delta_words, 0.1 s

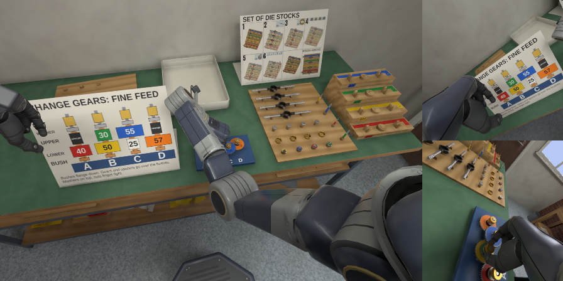R 26 623 436, 0 100 0, 99 0 -11, 7, tips 14 31 124, 16 60 126, 6 45 63, -10 43 56, -22 42 51. L -345 335 242, 0 100 0, 25 0 -97, 14, tips 15 -27 124, 15 -67 126, 7 -44 74, -10 -40 66, -21 -39 59. Base. Head -14 54. Camera 683, 0 81 58, 100 0 0

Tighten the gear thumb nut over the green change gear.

R left 2 cw 8 close 7t503511497i501489496m500500500r500500500l500500500 L right 0 tipaway 0 close 1t500500500i500501500m500501500r500500500l500500499 B500500500
